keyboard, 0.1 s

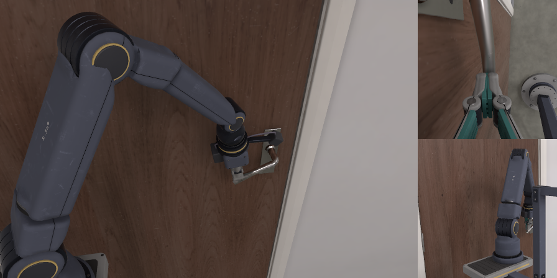R 68 590 590, 14 95 27, 17 25 -95, 0. Camera 1587, 0 63 77, 100 0 0

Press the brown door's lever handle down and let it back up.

> a2 r7
